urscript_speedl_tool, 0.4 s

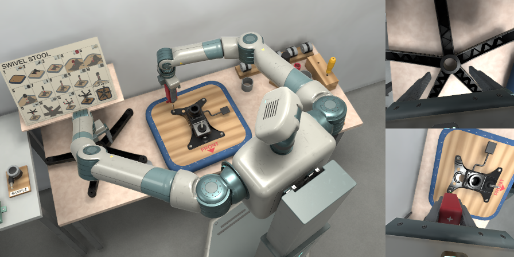R -160 1576 1070, 0 100 -1, 49 0 -87, 42. L -501 1694 868, 0 100 0, 81 0 58, 122. Base. Camera 1784, -3 87 49, 100 4 0

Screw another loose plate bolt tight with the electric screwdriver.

speedl(in_tool([-0.001, 0.000, -0.004, 0.00, 0.00, 0.00]), a=5) # right
rq_move(192) # right
speedl(in_tool([0.000, 0.000, 0.000, 0.00, 0.00, 0.00]), a=5) # left
rq_move(12) # left
set_base([0.000, 0.000, 0.000])
